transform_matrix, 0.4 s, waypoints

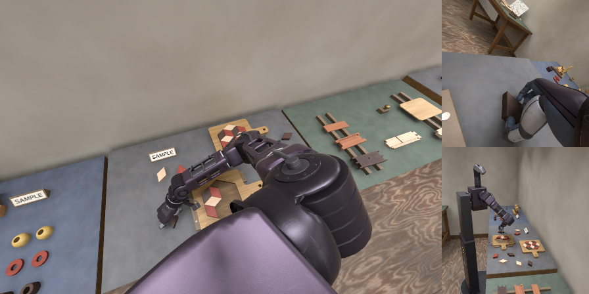R 303 38 14, 0 1 -100, -9 100 1, 21, tips 14 16 90, 14 63 91, 5 37 62, -8 34 55, -18 32 50. Base. Head -40 57. Camera 104 -47 703, 41 -35 -84, -64 -77 0
matrix: -0.996 -0.091 0.001 0.303 -0.091 0.996 0.007 0.038 -0.001 0.007 -1.000 0.014; gripper: 0.021; thumb: 0.014 0.016 0.090; index: 0.014 0.063 0.091; middle: 0.005 0.037 0.062; ring: -0.008 0.034 0.055; little: -0.018 0.032 0.050
base: 0.000 0.000 0.000
head: -0.698 1.002

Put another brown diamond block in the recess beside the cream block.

matrix: -0.996 -0.090 0.000 0.303 -0.090 0.996 0.006 0.038 -0.001 0.006 -1.000 0.014; gripper: 0.006; thumb: 0.013 0.019 0.090; index: 0.015 0.057 0.090; middle: 0.005 0.037 0.059; ring: -0.008 0.034 0.053; little: -0.017 0.032 0.048
head: -0.697 1.001
